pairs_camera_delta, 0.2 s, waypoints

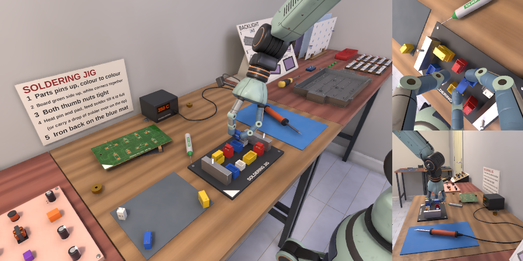R 113 0 654, -32 92 21, 63 4 77, 28, tips 0 -21 146, 19 11 147, -19 10 147. Base. Camera 1269, -2 -83 -56

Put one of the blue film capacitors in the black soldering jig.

position x=+2 y=+6 z=+10 rotation rx=+0.4 ry=+0.2 rz=+0.0 grip=-15 thumb thumb_x=+0 thumb_y=+0 thumb_z=-1 index index_x=-5 index_y=+0 index_z=-2 middle middle_x=+5 middle_y=-1 middle_z=-1 | base forward=+0 left=+0 turn_left=+0.0
